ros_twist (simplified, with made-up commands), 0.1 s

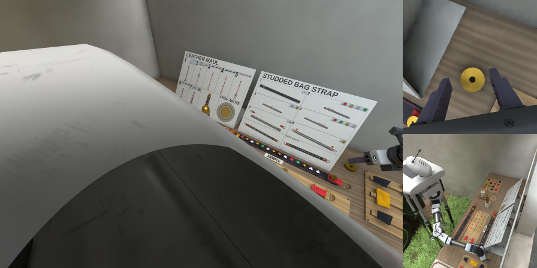R 940 -62 838, 29 37 -88, 79 -61 0, 54. Base. Head 50 46. Camera 221 62 1368, 44 53 -72, 77 -64 0

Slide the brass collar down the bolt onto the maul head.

twist: {linear: {x: 0.006, y: 0.007, z: -0.086}, angular: {x: 0.00, y: 0.00, z: 0.00}}
gripper: {position: 0.054}
cmd_vel: {linear: {x: 0.000, y: 0.000}, angular: {z: 0.00}}
head: {pan: 0.00, tilt: 0.00}
